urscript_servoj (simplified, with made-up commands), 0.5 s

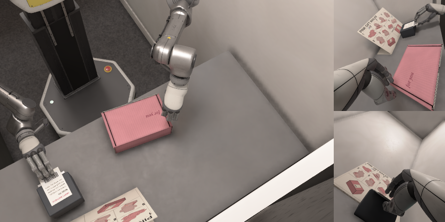R joints -18 28 -21 105 66 34 -47, 517 -348 929, 90 -6 -43, 43 -2 90, 20, tips 16 32 134, 24 69 135, 7 67 135, -11 68 131. L joints 28 31 -36 112 42 -79 4, 584 123 993, -7 8 -99, -65 75 11, 22, tips 15 -32 134, 25 -69 136, 6 -69 135, -11 -70 132. Torso joints 908. Base. Camera 958 -236 2170, -29 27 -92, 59 80 5
right: servoj([-0.3090, 0.4875, -0.3698, 1.8321, 1.1508, 0.5940, -0.8186])
right: rq_move(206)
right: set_thumb([0.016, 0.032, 0.134])
right: set_index([0.024, 0.069, 0.135])
right: set_middle([0.007, 0.067, 0.135])
right: set_ring([-0.011, 0.068, 0.131])
left: servoj([0.4888, 0.5387, -0.6350, 1.9466, 0.7296, -1.3815, 0.0767])
left: rq_move(202)
left: set_thumb([0.015, -0.032, 0.134])
left: set_index([0.025, -0.069, 0.136])
left: set_middle([0.006, -0.069, 0.135])
left: set_ring([-0.011, -0.070, 0.132])
set_torso([0.908])
set_base([0.000, 0.000, 0.0000])

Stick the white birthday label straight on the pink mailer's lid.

right: servoj([-0.3099, 0.4874, -0.3695, 1.8329, 1.1507, 0.5941, -0.8189])
right: rq_move(239)
right: set_thumb([0.017, 0.037, 0.134])
right: set_index([0.024, 0.061, 0.135])
right: set_middle([0.007, 0.058, 0.135])
right: set_ring([-0.011, 0.058, 0.131])
left: rq_move(201)
left: set_thumb([0.015, -0.031, 0.134])
left: set_index([0.025, -0.070, 0.136])
left: set_middle([0.007, -0.070, 0.135])
